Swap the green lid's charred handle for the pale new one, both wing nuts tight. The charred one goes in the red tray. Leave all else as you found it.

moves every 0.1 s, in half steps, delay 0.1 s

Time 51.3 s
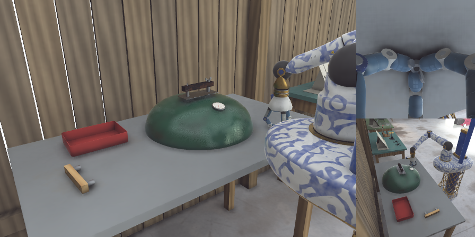C521 R601622524503600500587497451010t500487631i512507631m489506631e657523480

Rt500501500i493495495m503501500
Ri492495494m503500499
Ri494496495
R500502500500496500500i498499499m501500500
R500502500500494500500t500499500i501500500m499501500
R500500500t500498500i501501500m498501500
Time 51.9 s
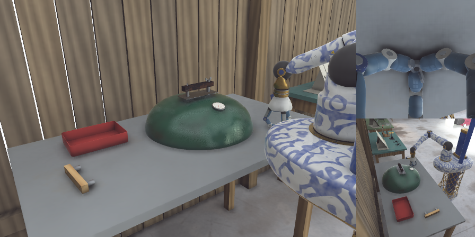C521 R601622524503600500588497452010t500487631i512507631m489506631e657523480

Rt500497500i502501500m498502500
Rt500497500i502501500m497502500
R500498500t500493502i505503501m494504501
Rt500485503i510506501m488507501
R500496500t500480502i512507501m487507501
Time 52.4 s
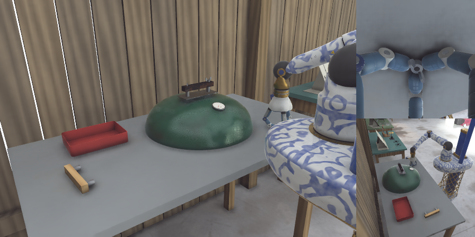C521 R601623524503600500588497453016t500485630i515509631m487508631e657523480

R500490500t500480502i509505501m490506501
R498482499t500485501
R498470499t500499500
R498456499t500506499
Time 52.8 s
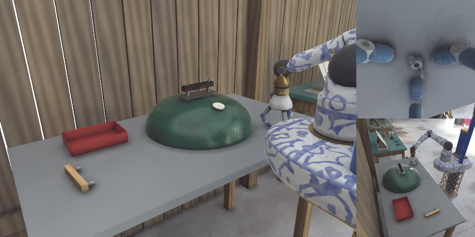C521 R601620524503600500588497453050t500461633i526515632m474515632e658522480

R493436501t500508499e500468491
R486420502500504500500e495460491
R473414505500516500500t500502500e483454498
R463412508500532500500e473454505
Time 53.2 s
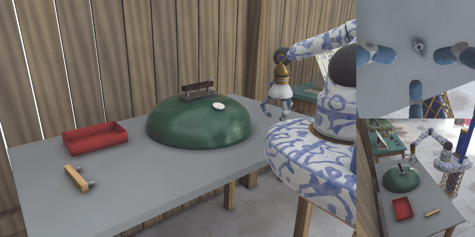C521 R599607524503600501588498452047t500468632i527516633m473516632e657514478

R451414509500552500500
R444418510500568500500
R438422512500576500500
R437424511502578501500e446454511
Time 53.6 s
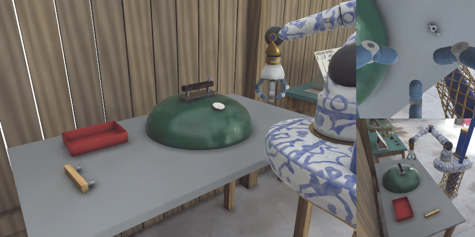C521 R589588526504600501564498424047t500468633i527516633m473516632e650503479

R435430515502578501500e443460512
R431438518502578501500e437464516
R427450522502578501500e430470517
R424458523502578501500e424478519
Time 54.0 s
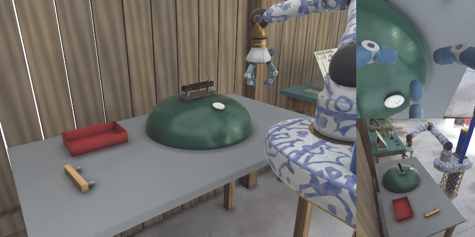C521 R575573530504600500510500401047t500468633i527516633m473516632e637493482

R422466527502578501500e421486521
R418474531502576501500e418494522
R413486533503576499500e413506522
R412494535504578500500
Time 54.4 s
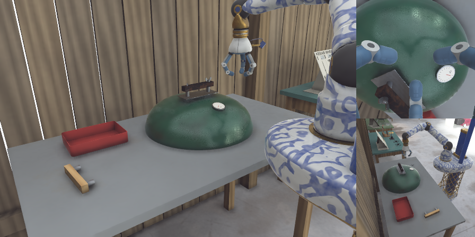C521 R558565536504600500453501412047t500468633i527516633m473516632e619490486

R414498534504578500500
R420500532504578502500
R433506528504576502500
R446510525504572500500
